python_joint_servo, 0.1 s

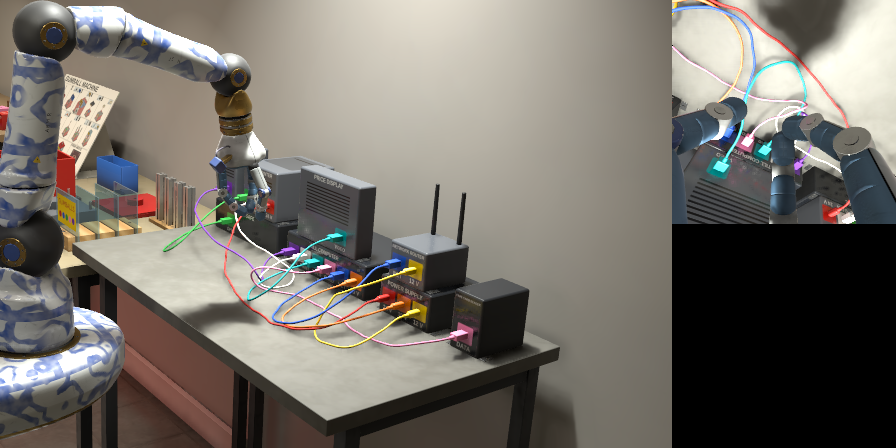R joints 47 0 42 109 0 61 -98, 459 -29 194, 18 0 -98, -5 100 -1, 20, tips 0 -39 146, 7 3 146, -6 3 145. Torso joints 415. Base. Camera -424 -1419 653, 59 75 -28, 80 -60 6
arm.servo_j([0.818, 0.003, 0.742, 1.897, 0.008, 1.063, -1.706])
arm.gripper.move(0.020)
arm.move_thumb(0.000, -0.039, 0.146)
arm.move_index(0.007, 0.003, 0.146)
arm.move_middle(-0.006, 0.003, 0.145)
torso.move(0.415)
base.move(0.000, 0.000, 0.000)

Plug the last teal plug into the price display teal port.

finish()
